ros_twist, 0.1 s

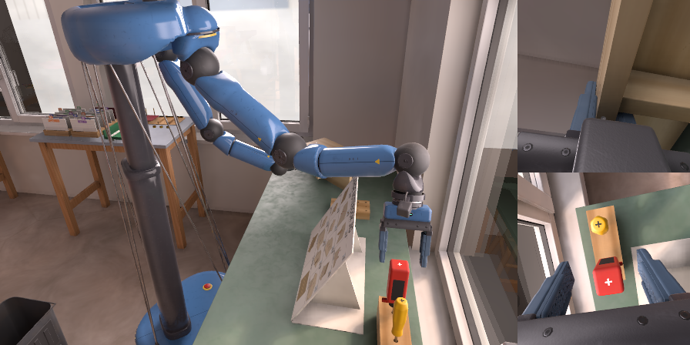R 312 -826 1066, -22 -26 -94, -76 65 0, 76. L 646 -17 933, 100 8 -1, -1 0 -100, 19. Base. Camera -248 -1307 1648, 37 81 -46, 90 -44 -6

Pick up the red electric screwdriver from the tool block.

right_twist: {linear: {x: 0.001, y: 0.001, z: -0.040}, angular: {x: -0.09, y: 0.00, z: 0.00}}
right_gripper: {position: 0.076}
left_twist: {linear: {x: 0.000, y: 0.000, z: 0.000}, angular: {x: 0.00, y: 0.00, z: 0.00}}
left_gripper: {position: 0.000}
cmd_vel: {linear: {x: 0.000, y: 0.000}, angular: {z: 0.00}}
